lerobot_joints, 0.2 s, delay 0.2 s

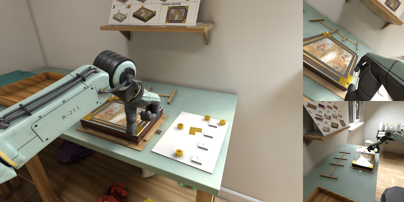R joints -10 -7 111 11 -68 -14, 506 136 65, -1 3 -100, 91 41 1, 28, tips 22 24 129, 22 89 130, 8 52 88, -14 49 78. Torso joints 740. Base. Camera 242 -281 411, 53 71 -46, 79 -61 -3
{"j1.pos": -10.4, "j2.pos": -6.7, "j3.pos": 110.9, "j4.pos": 10.6, "j5.pos": -68.4, "j6.pos": -13.9, "grip.pos": 24, "thumb_x.pos": 21.8, "thumb_y.pos": 23.6, "thumb_z.pos": 128.9, "index_x.pos": 22.2, "index_y.pos": 88.6, "index_z.pos": 130.1, "middle_x.pos": 7.7, "middle_y.pos": 52.3, "middle_z.pos": 88.5, "ring_x.pos": -13.6, "ring_y.pos": 48.6, "ring_z.pos": 78.2, "t1.pos": 740.0, "forward.pos": 0.0, "left.pos": 0.0, "turn_left.pos": 0.0}

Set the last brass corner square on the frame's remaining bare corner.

{"j1.pos": -2.7, "j2.pos": 4.4, "j3.pos": 98.7, "j4.pos": 17.2, "j5.pos": -69.9, "j6.pos": -26.7, "grip.pos": 24, "thumb_x.pos": 21.7, "thumb_y.pos": 23.6, "thumb_z.pos": 128.9, "index_x.pos": 22.1, "index_y.pos": 88.7, "index_z.pos": 130.1, "middle_x.pos": 8.2, "middle_y.pos": 52.2, "middle_z.pos": 89.6, "ring_x.pos": -13.6, "ring_y.pos": 48.2, "ring_z.pos": 79.8, "t1.pos": 740.0, "forward.pos": -0.1, "left.pos": 0.0, "turn_left.pos": 0.0}
